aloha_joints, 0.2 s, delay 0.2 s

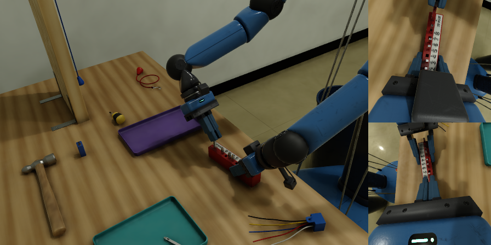R joints 8 27 47 40 -86 70, 557 -139 87, -5 65 -76, 100 9 1, 5. L joints -14 28 33 49 -57 -98, 541 -42 27, 6 -67 -74, -100 -9 0, 39. Torso joints 781. Camera 1012 477 708, -40 -70 -59, -83 55 -8
[-0.240, 0.489, 0.569, 0.861, -0.988, -1.714, 0.42, 0.138, 0.470, 0.827, 0.692, -1.501, 1.216, 0.06, 0.781]

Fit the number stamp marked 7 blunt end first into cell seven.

[-0.240, 0.490, 0.567, 0.861, -0.987, -1.715, 0.30, 0.133, 0.422, 1.040, 0.694, -1.632, 1.331, 0.06, 0.781]
